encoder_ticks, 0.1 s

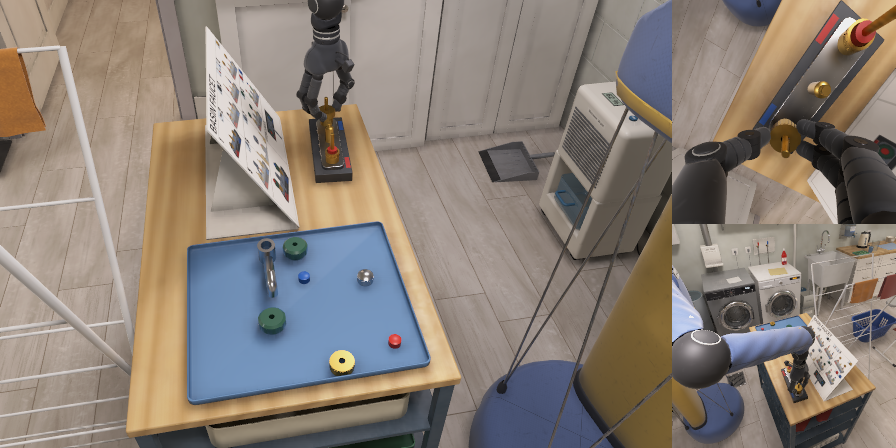R joints 95 87 -123 108 -64 -9 91, 492 -676 80, 0 -1 -100, 95 30 0, 32, tips 0 -28 177, 15 25 178, -15 27 177. Torso joints 905. Camera 881 474 837, -25 -68 -69, -94 34 0
3130,3037,651,3277,1324,1950,3088,32,0,-28,177,15,25,178,-15,27,177,905

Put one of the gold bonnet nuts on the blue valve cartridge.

3109,3037,673,3276,1322,1952,3352,16,0,-19,174,15,21,177,-15,21,176,905
